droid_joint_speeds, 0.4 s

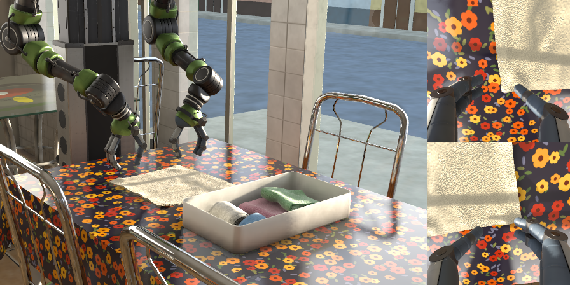R joints -23 -25 99 41 -63 97, 257 -73 838, 0 0 -100, 1 -100 0, 53, tips 0 -35 146, 12 35 147, -12 34 147. L joints -2 -27 101 41 -77 80, 259 145 838, 0 0 -100, -2 -100 0, 52, tips 0 35 146, 12 -34 146, -12 -34 146. Torso joints 804. Base. Camera 1882 -880 1391, -79 55 -26, 57 82 2

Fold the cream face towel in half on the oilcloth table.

[0.17, 0.16, 0.03, -0.02, -0.56, -0.35, 0.58, 0.000, 0.000, 0.000, 0.000, 0.000, 0.000, 0.000, 0.000, 0.000, 0.00, 0.16, 0.04, -0.08, -0.43, -0.22, 0.58, 0.000, 0.000, 0.000, 0.000, 0.000, 0.000, 0.000, 0.000, 0.000, 0.000, 0.000, 0.000, 0.000]
